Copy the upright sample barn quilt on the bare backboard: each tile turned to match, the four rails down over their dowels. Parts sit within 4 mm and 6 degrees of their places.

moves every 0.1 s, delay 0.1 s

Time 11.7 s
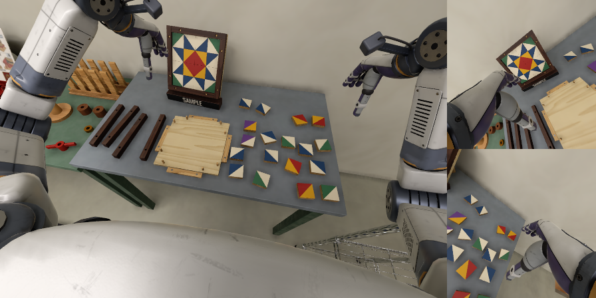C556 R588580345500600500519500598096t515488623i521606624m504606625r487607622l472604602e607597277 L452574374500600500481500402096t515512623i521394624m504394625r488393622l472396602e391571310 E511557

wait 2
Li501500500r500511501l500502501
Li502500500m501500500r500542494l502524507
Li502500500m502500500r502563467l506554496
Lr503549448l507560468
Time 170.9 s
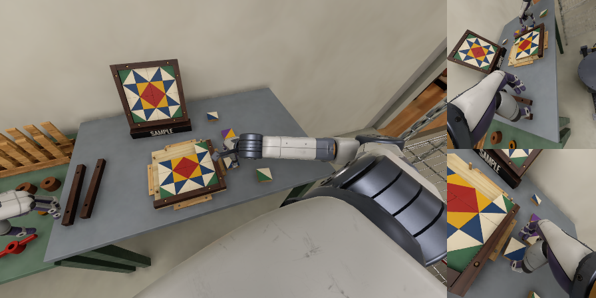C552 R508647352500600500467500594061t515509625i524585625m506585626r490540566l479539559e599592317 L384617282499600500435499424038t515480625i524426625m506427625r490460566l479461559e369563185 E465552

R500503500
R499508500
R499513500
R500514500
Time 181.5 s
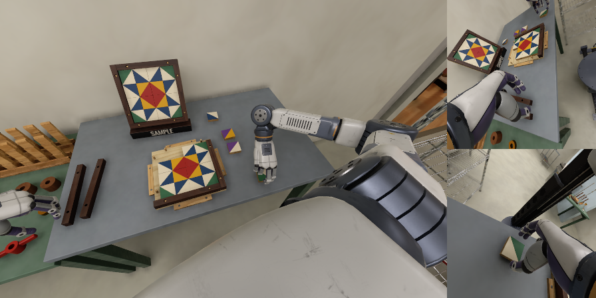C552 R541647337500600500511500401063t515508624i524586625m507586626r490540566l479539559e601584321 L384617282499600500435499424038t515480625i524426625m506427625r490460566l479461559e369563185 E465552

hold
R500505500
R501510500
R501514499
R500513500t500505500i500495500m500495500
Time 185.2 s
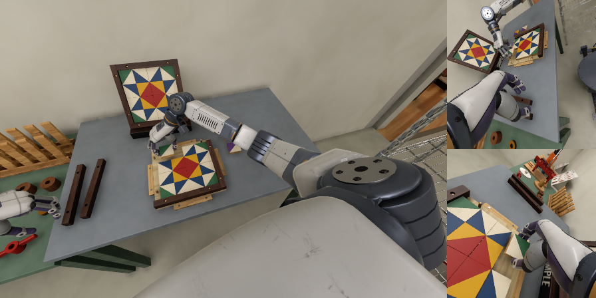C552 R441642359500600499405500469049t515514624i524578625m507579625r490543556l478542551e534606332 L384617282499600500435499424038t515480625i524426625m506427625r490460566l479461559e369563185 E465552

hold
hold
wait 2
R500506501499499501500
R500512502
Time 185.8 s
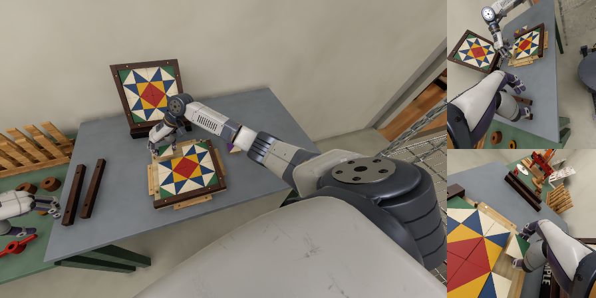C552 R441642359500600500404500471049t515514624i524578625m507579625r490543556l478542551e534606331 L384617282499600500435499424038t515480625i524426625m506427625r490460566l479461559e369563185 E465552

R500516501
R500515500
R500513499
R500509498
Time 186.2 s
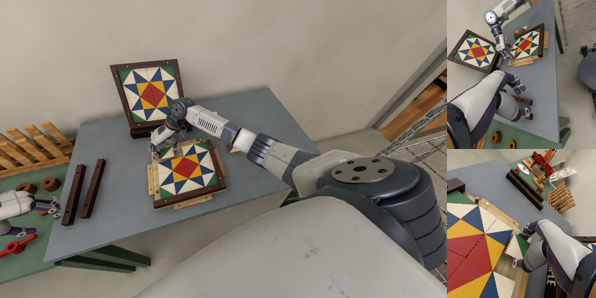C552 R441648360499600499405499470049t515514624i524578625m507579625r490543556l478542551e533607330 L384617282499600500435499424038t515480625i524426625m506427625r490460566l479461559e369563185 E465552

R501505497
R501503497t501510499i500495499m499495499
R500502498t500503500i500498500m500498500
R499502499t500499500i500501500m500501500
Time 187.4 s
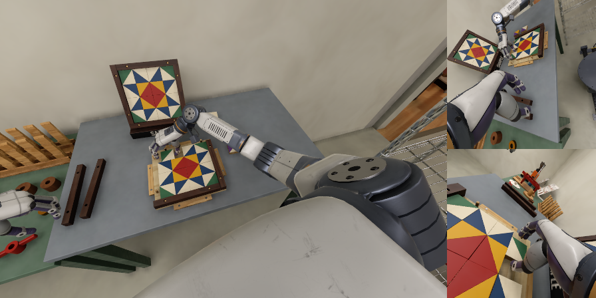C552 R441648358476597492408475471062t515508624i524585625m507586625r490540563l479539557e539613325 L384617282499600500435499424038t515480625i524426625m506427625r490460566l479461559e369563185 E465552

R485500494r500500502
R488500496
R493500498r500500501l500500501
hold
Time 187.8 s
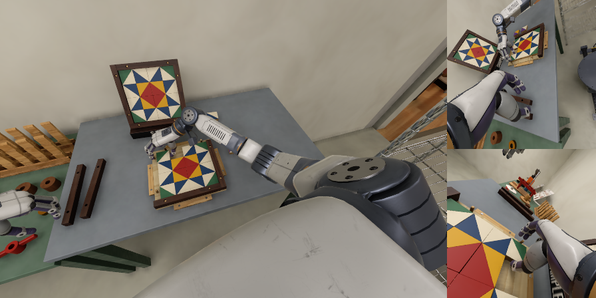C552 R436647357472596491409471471062t515508624i524585625m507585625r490541565l478539559e537614324 L384617282500600500435499424038t515480625i524426625m506427625r490460566l479461559e369563185 E465552

R500500500
hold
hold
R502498501500501500500
R504495501
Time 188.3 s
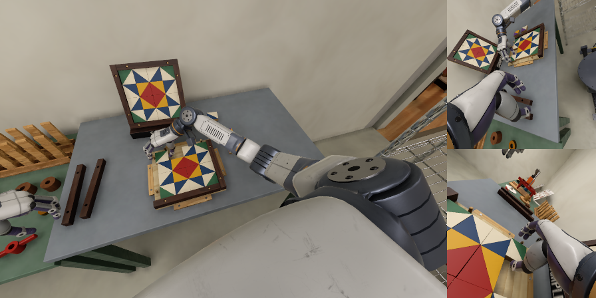C552 R436647356472596491409471471062t515508624i524585625m507585625r490541566l478539559e536614324 L384617282499600500435499424038t515480625i524426625m506427625r490460566l479461559e369563185 E465552

R503487501
R502480501500501499500t500499500i500501500m500501500
R505477508498507498500
R512481516497513497500i500501500
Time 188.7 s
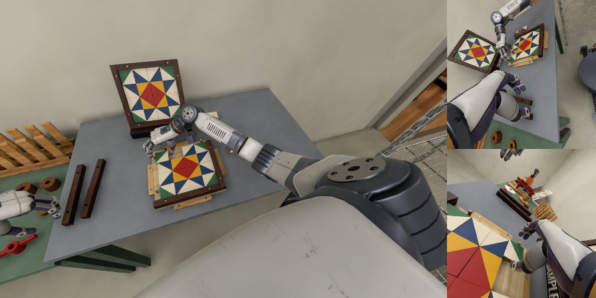C552 R436643357472596492408471473062t515508624i524585625m507585625r490541566l478539559e538613325 L384617282499600500435499424038t515480625i524426625m506427625r490460566l479461559e369563185 E465552

R520487525496517496500m500501500
R526493529496519495500
R529497533496520495500
R530499534496521495500
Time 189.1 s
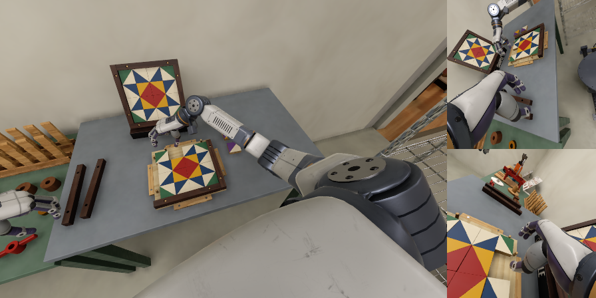C552 R443637365475597493403475493064t515508624i524586625m507586625r490541566l478539559e543612327 L384617282500600500435499424038t515480625i524426625m506427625r490460566l479461559e369563185 E465552

R530499533496520495500
R530500532497520495500
R530501532497520495500
R530500533498521495500
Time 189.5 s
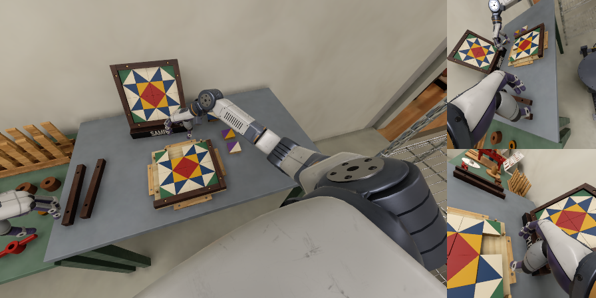C552 R455637378480598494404482521064t515508624i524586625m507586625r490541566l478539559e551610328 L384617282500600500435499424038t515480625i524426625m506427625r490460566l479461559e369563185 E465552

R530500534498521495500
R529500535498520495500
R528500536498520495500
R526499536499521495500
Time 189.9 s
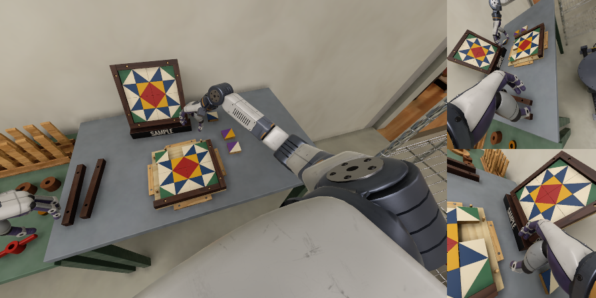C552 R467637391485599495413489548064t515508624i524586625m507586625r490541566l478539559e555608329 L384617282499600500435499424038t515480625i524426625m506427625r490460566l479461559e369563185 E465552

R525500537499521496500
R523500538499521496500
R522500539499521496500
R519501538500521495500
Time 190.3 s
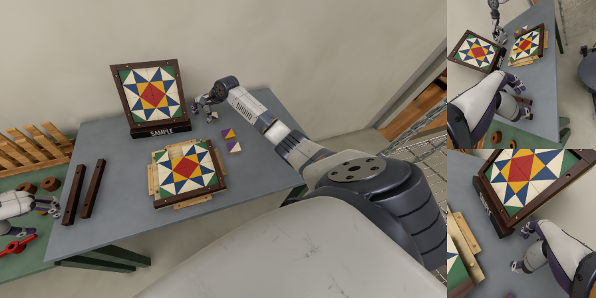C552 R477637406489599496429495570064t515508624i524586625m507586625r490541566l478539559e555605332 L384617282499600500435499424038t515480625i524426625m506427625r490460566l479461559e369563185 E465552

R516506535500520495500
R512511530500520495500
R508517522501521496500
R505519515501521496500
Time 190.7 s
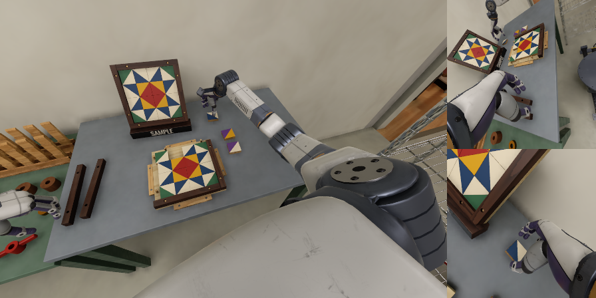C552 R484639419494600497451499587064t515508624i524586625m507586625r490541566l478539559e550602335 L384617282499600500435499424038t515480625i524426625m506427625r490460566l479461559e369563185 E465552

R502519508501521496500
R500515504501519496500
R499510500501513497500
hold
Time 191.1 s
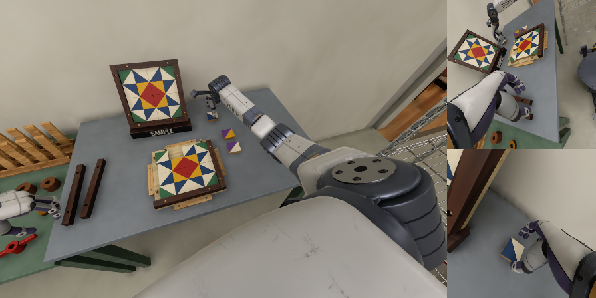C552 R486646424499600499477500597064t515508624i524586625m507586625r490541566l478539559e543603335 L384617282499600500435499424038t515480625i524426625m506427625r490460566l479461559e369563185 E465552

hold
hold
R500506500
R500511500500499500500
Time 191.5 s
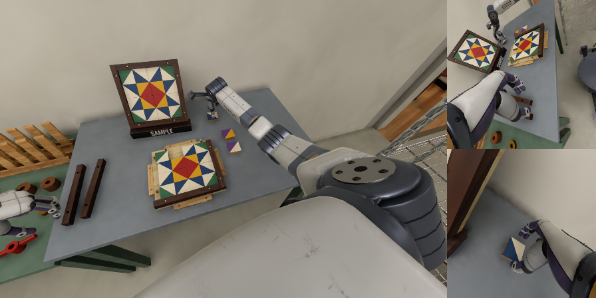C552 R486647424500600500482500598064t515508624i524586625m507586625r490541566l478539559e542603335 L384617282499600500435499424038t515480625i524426625m506427625r490460566l479461559e369563185 E465552

R500515500
R500514500t500505500i500495500m500495500
R500511500
R500506500t500505500i500495500m500495500
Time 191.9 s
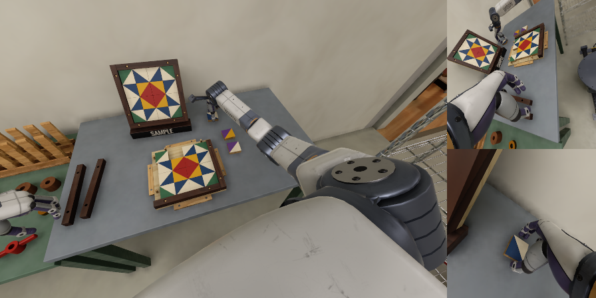C552 R486652424500600500481500598062t515508624i524585625m507585625r490541566l478539559e541604334 L384617282499600500435499424038t515480625i524426625m506427625r490460566l479461559e369563185 E465552

R500503500t500504500i500495500m500495500
Rt500504500i500495500m500495500
Rt500499500i499500500m500495500
R500499500t500504500i500499500m500499500
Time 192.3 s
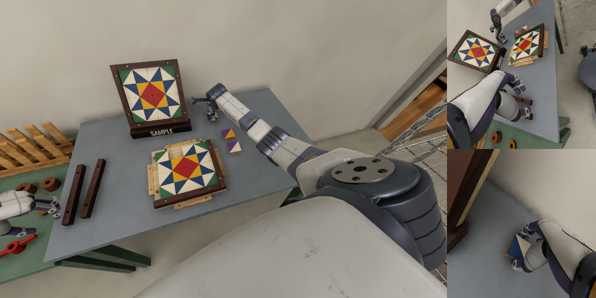C552 R486653424500600500481500598051t515512624i524579625m507579625r490541566l478539559e541604334 L384617282499600500435499424038t515480625i524426625m506427625r490460566l479461559e369563185 E465552

R500493500t501510499i500497500m500498499r500500498l501500498
R500484499t501515498i500494499m500496498r500500497
R498474493501499500500m500494498l501501497e510498503
R495469485i499492499m500492498r500500497
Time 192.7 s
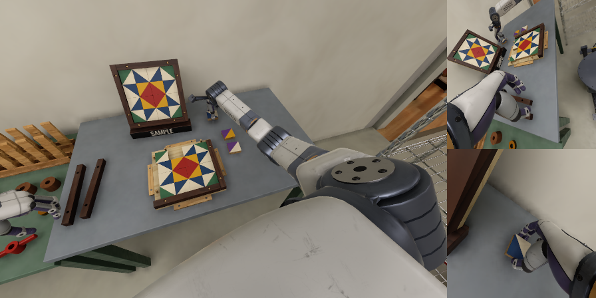C552 R486649423500600500481500598050t515515624i524579625m507579625r490541563l479539558e542604334 L384617282500600500435499424038t515480625i524426625m506427625r490460566l479461559e369563185 E465552

R489474470500498500500m499492499r500500497l501500498
R483481457499498500500r500500497l500500498
R477492450499498500500t501514498m500494499r500500497l500500498
R473497449499498500500
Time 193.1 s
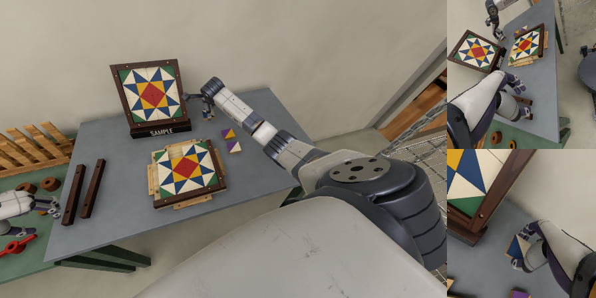C552 R481640411500600501479499598049t515514624i524578625m506578625r490540560l479540555e546606332 L384617282500600500435499424038t515480625i524426625m506427625r490460566l479461559e369563185 E465552

R469501450499498500500r500501497l500501498
R466500452500498500500
R463500454500498500500
R461500455499497499500r499501499l500501498e480508490
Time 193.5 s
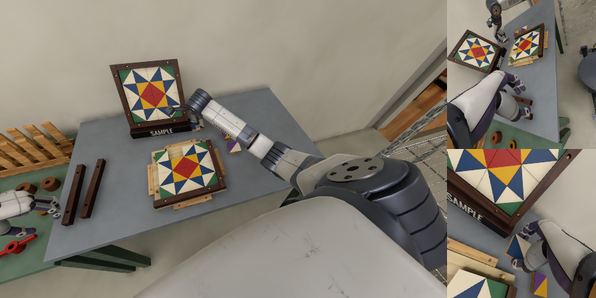C552 R469640392500600501476499597049t515514624i524578625m507578625r490541557l479541552e545612326 L384617282499600499435499424038t515480625i524426625m506427625r490460566l479461559e369563185 E465552

R461500458e478506491
R464500461500498500500
R469502465500498500500
R474504468500498500500
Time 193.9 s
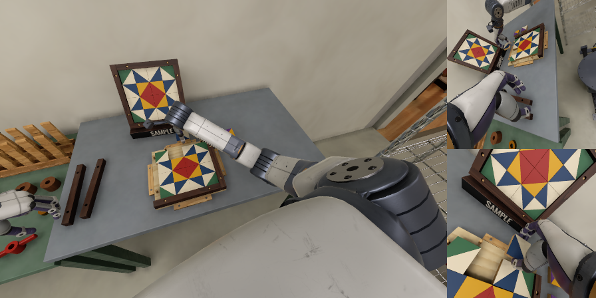C552 R455640376500600501473499596049t515514624i524578625m507578625r490542556l478542551e536616322 L384617282499600499435499424038t515480625i524426625m506427625r490460566l479461559e369563185 E465552

R481506476499498500500
R488508483499498500500
R494506492
R498503496500499500500
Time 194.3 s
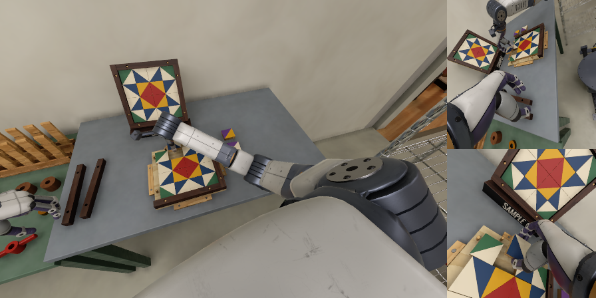C552 R448642367500600500471500596049t515514624i524578625m507578625r490542556l478542551e531618318 L384617282499600500435499424038t515480625i524426625m506427625r490460566l479461559e369563185 E465552

R500500500
hold
hold
R500506501
R500511502500500501500
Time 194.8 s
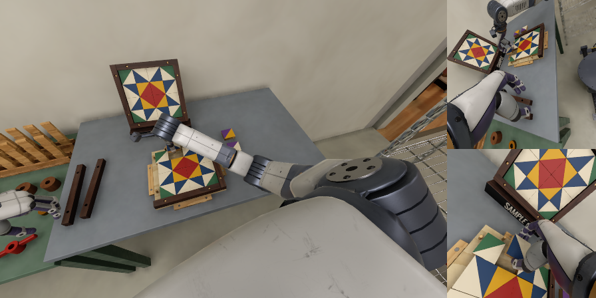C552 R447643367500600500470500595049t515514624i524578625m507578625r490542556l478542551e531618318 L384617282499600500435499424038t515480625i524426625m506427625r490460566l479461559e369563185 E465552

R501515501
R501515501
R501513500
R500509500
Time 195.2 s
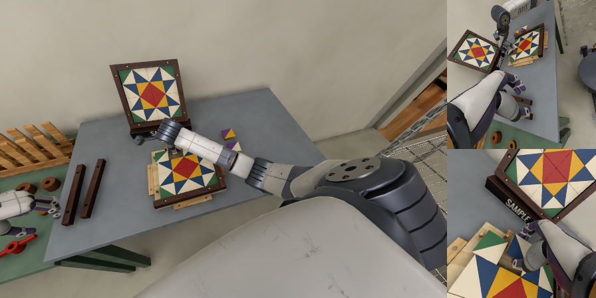C552 R448648367499600500470500595049t515514624i524578625m507578625r490542556l478542551e532619316 L384617282499600500435499424038t515480625i524426625m506427625r490460566l479461559e369563185 E465552

R501506500
Rt500510499i500495500m500495499r500501499
R502502500t500503500i500498500m500498500r500501500
R501501499t500499500i500501500m500501500r500499500
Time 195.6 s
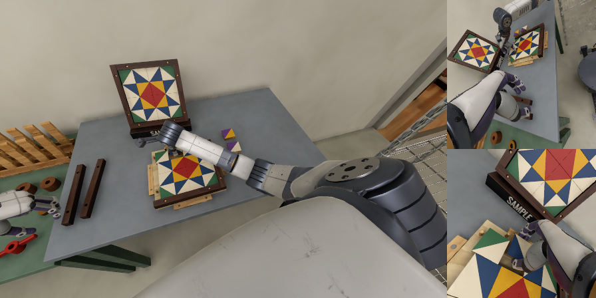C552 R448650367499600500470500595050t515514624i524579625m507579625r490543556l478542551e532620316 L384617282499600500435499424038t515480625i524426625m506427625r490460566l479461559e369563185 E465552

R501500499498500499500t500497500i500503500m500503500r500499500
R500499499495500498500t500495500i500505500m500505500
R499496502490500497500i500505500m500505500r500499504l500499504
R499494504486501495500t500498500l500499503
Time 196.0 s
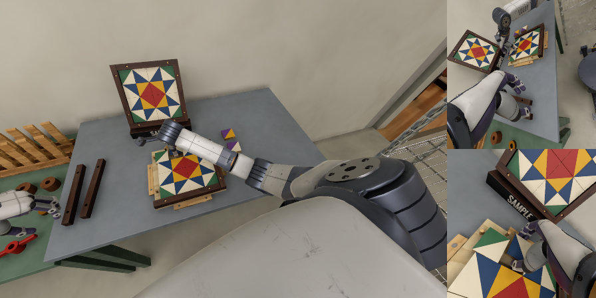C552 R448650367501600496470504595058t515510624i524583625m507583625r490542556l478542551e532620316 L384617282499600500435499424038t515480625i524426625m506427625r490460566l479461559e369563185 E465552

R499492503483501494500i500501500r500499507l501498505e481483516
R499493499483500494500l500500503e485482518
R502495494488500496500r500500504l500500503e496487515
R504498489r500500502l500500502e505496506
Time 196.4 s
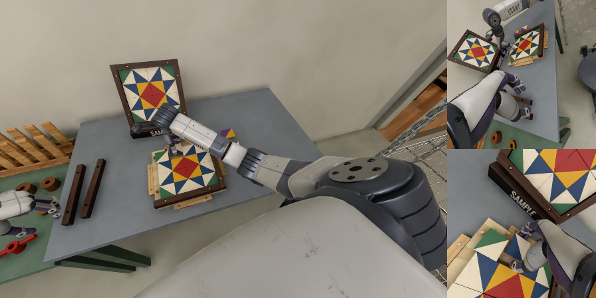C552 R448647366508596475472527592061t515509624i524585625m507585625r490540564l478540556e526614321 L384617282499600499435499424038t515480625i524426625m506427625r490460566l479461559e369563185 E465552

R505499486r500500502
R504499487l500500501
Rl500500501
R501501497
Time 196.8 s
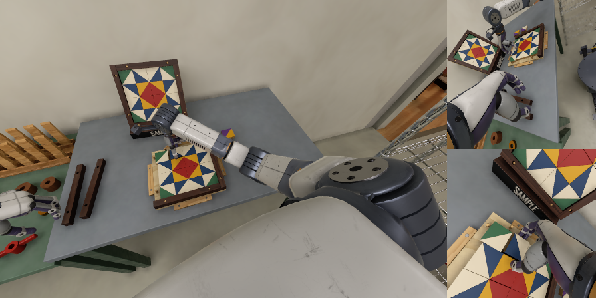C552 R450647362509596472472529592061t515509624i524585625m507585625r490540566l478540558e527614322 L384617282499600500435499424038t515480625i524426625m506427625r490460566l479461559e369563185 E465552

hold
R500500500
Rl501499501
R499499501
R498497503499499501500
R497493503
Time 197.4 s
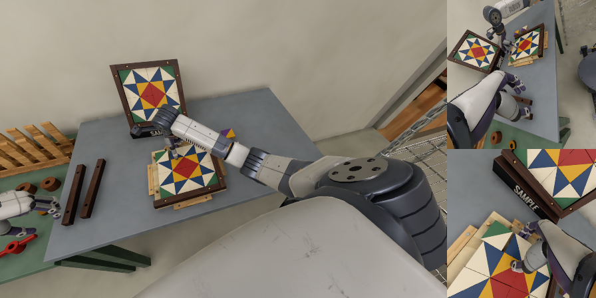C552 R450647361509596472472529592061t515509624i524585625m507585625r490540566l479539559e528614322 L384617282499600500435499424038t515480625i524426625m506427625r490460566l479461559e369563185 E465552

R496488500
R490486492
R479488481e485493503
R468492470e481488506
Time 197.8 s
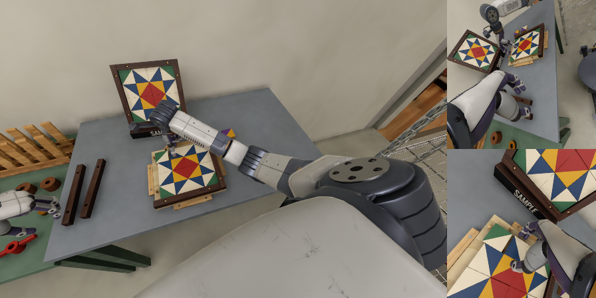C552 R448643361508596472471530591061t515509624i524585625m507585625r490540566l479539560e526613323 L384617282499600500435499424038t515480625i524426625m506427625r490460566l479461559e369563185 E465552

R461497463e478483509
R462501464e476485505
R466506467e474492497
R475511476500500500500
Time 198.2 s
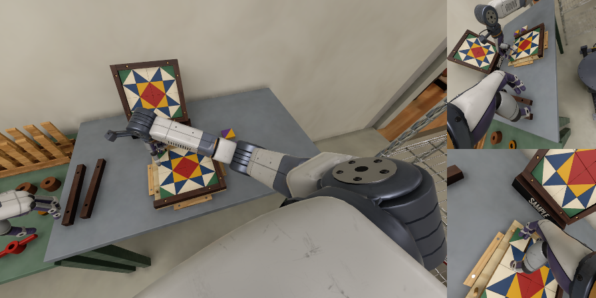C552 R434642348508596472471529591061t515509624i524585625m507585625r490540566l479539560e518608325 L384617282499600500435499424038t515480625i524426625m506427625r490460566l479461559e369563185 E465552

R486516486
R496515496
R503509501
R505503502
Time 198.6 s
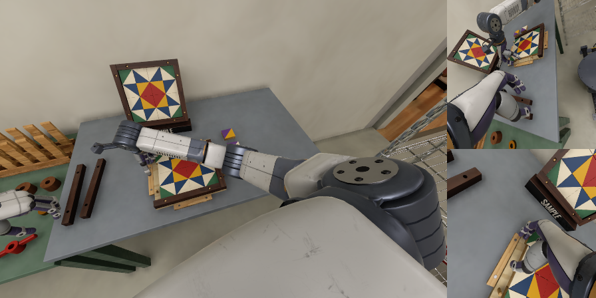C552 R428646342509596472472529591061t515509624i524585625m507585625r490540566l479539560e513608322 L384617282500600500435499424038t515480625i524426625m506427625r490460566l479461559e369563185 E465552

R507501503m499501500
R506501503
R505501503
Rm499504500
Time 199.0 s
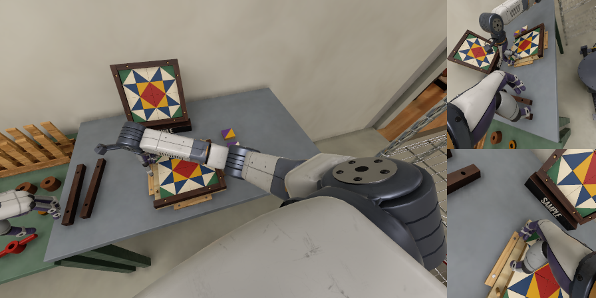C552 R429647342508596472471529591060t515509624i524585625m507582625r490540566l479539560e514609322 L384617282500600500435499424038t515480625i524426625m506427625r490460566l479461559e369563186 E465552

hold
R501500501
Rm499505500
hold
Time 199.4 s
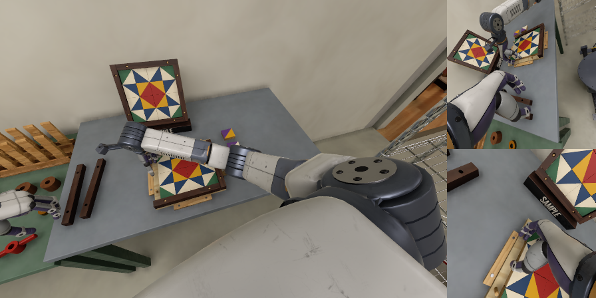C552 R430647343508596472471529591061t515509624i524585625m506583625r490540566l479539560e515609322 L384617282499600500435499424038t515480625i524426625m506427625r490460566l479461559e369563185 E465552

Rm500504501
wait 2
R497500501m501503500
R495497501
R495489500
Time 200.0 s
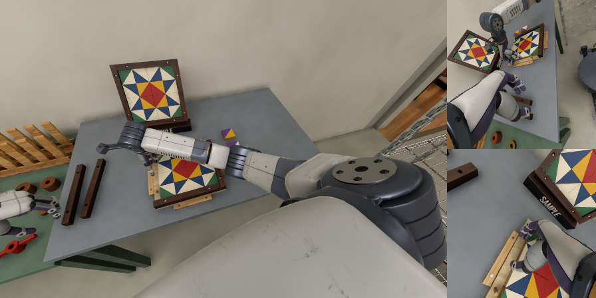C552 R430647343508596472472529591061t515509624i524585625m505584626r490540566l479539560e515609323 L384617282499600500435499424038t515480625i524426625m506427625r490460566l479461559e369563185 E465552

R497480500t500501500
R500469500501498500500m501501500e500484515
R503460500502496501500m500498500e506475526
R509452502504495502500m500497500e512472530
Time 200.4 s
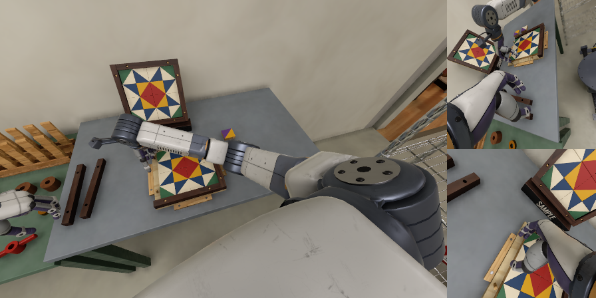C552 R429638343508596473470528591062t515509624i524585625m506587626r490540566l479539560e514606324 L384617282500600500435499424038t515480625i524426625m506427625r490460566l479461559e369563185 E465552

R517450503504494503500e516478525
R528456506504494503500e526486520
R538465509503493503500
R548480512503493502500
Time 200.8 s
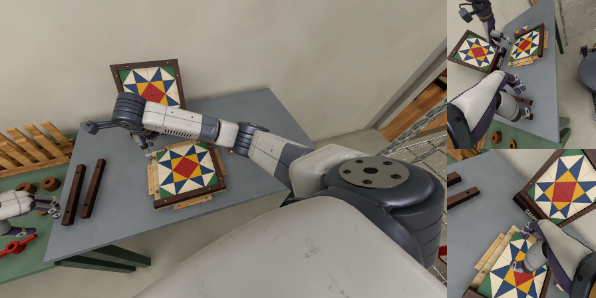C552 R437621345506598479462521590060t515509624i524585625m506585626r490540566l479539560e520597335 L384617282500600500435499424038t515480625i524426625m506427625r490460566l479461559e369563185 E465552

R554492513504493502500
R556500513504494502500
R556501513504494502500
R556500513504494502500
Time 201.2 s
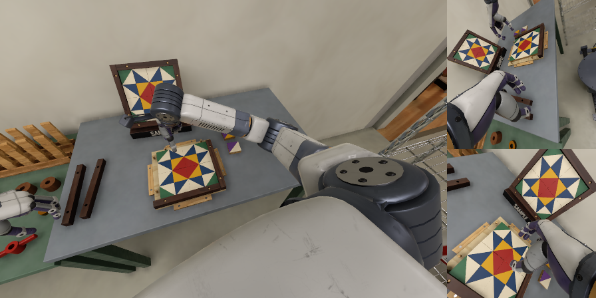C552 R457617350504599485454515587060t515509624i524585625m506585626r490540566l479539560e541598338 L384617282500600500435499424038t515480625i524426625m506427625r490460566l479461559e369563185 E465552

R555500513504493502500
R554500513504493502500
R551500512504494502500
R546500511504494502500
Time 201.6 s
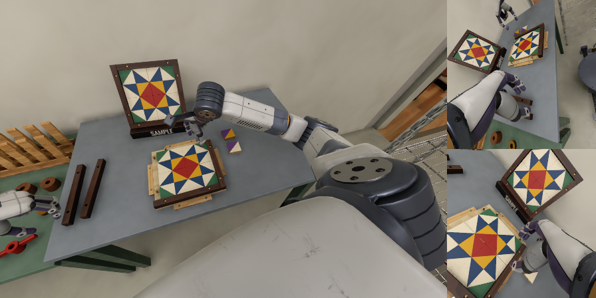C552 R479617355503600492446508583060t515509624i524585625m506585626r490540566l479539560e567595336 L384617282500600500435499424038t515480625i524426625m506427625r490460566l479461559e369563185 E465552

R539500509505493502500
R530500507505493501500
R522500505504494501500
R512500503502496501500
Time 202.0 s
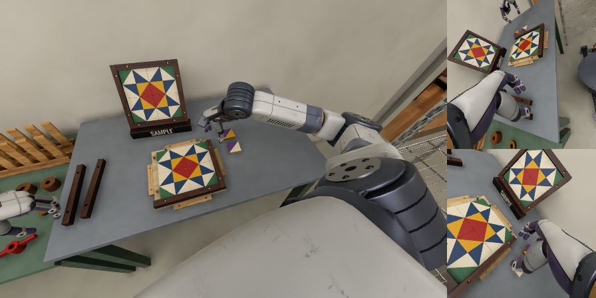C552 R493617358501600498438502579060t515509624i524585625m506585626r490540566l479539560e588587331 L384617282500600500435499424038t515480625i524426625m506427625r490460566l479461559e369563185 E465552

R505500501
hold
hold
L500500501 B501500495
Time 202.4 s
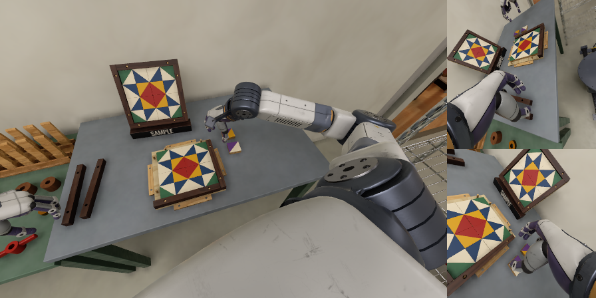C552 R495617359500600500436500577060t515509624i524585625m506585626r490540566l479539560e593584329 L384617282500600500435499424038t515480625i524426625m506427625r490460566l479461559e369563185 E465552

B501503483
L500500501 B501506465
R500500500 B503508449
B503510440
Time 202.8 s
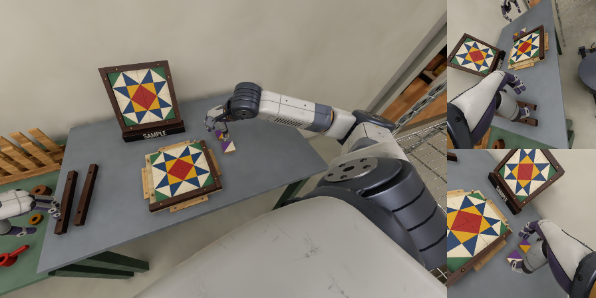C552 R495617359500600500436500577060t515509624i524585625m506585626r490540566l479539560e591584331 L384617283500600500435499424038t515480625i524426625m506427625r490460566l479461559e370563183 E465552

B502511436
B502511438
B501509449
B500507464
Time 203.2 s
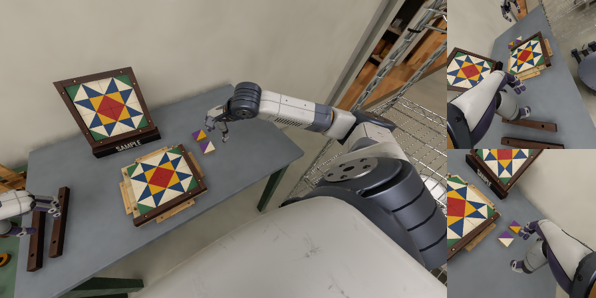C552 R495617359500600499436500577060t515509624i524585625m506585626r490540566l479539560e591584331 L384617282500600499435499424038t515480625i524426625m506427625r490460566l479461559e370563183 E465552

B500503481
hold
hold
hold
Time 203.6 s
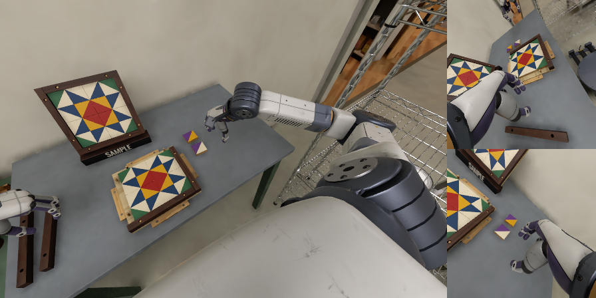C552 R495617359500600499436500577060t515509624i524585625m506585626r490540566l479539560e593584329 L384617282499600499435499424038t515480625i524426625m506427625r490460566l479461559e369563186 E465552

hold
hold
E512500
E537500
E571501
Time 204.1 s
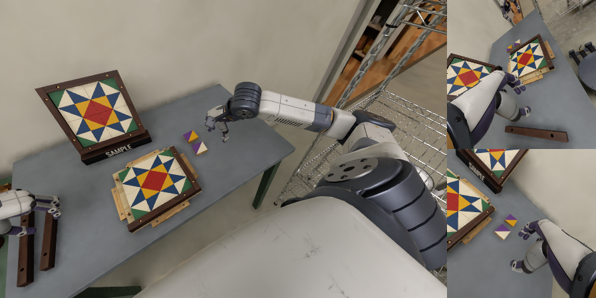C552 R496617359500600499437501578060t515509624i524585625m506585626r490540566l479539560e593584328 L384617283499600500434499425038t515480625i524426625m506427625r490460566l479461559e369563187 E466552

E602502
E623502
E627502
E616502
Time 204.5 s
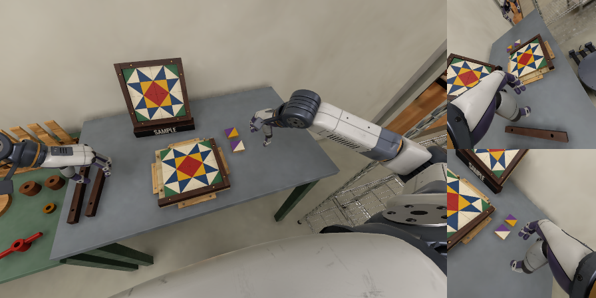C552 R542617352500600499469501595060t515509624i524585625m506585626r490540566l479539560e621584289 L410617321499600500412499453038t515480625i524426625m506427625r490460566l479461559e361563236 E487553

E587502
hold
hold
hold
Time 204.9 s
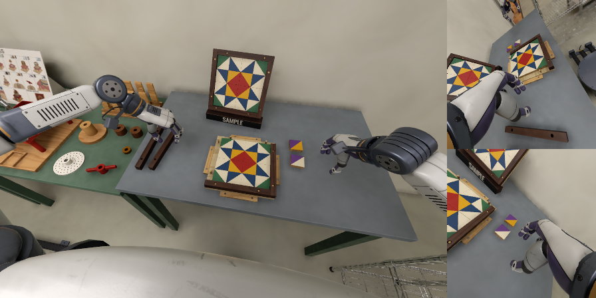C553 R587617325500600500510501599060t515509624i524585625m506585626r490540566l479539560e634584235 L455617350499600500400499493038t515480625i524426625m506427625r490460566l479461559e375563293 E511553

hold
hold
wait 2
L494507504500503500500
L488516509500505500500
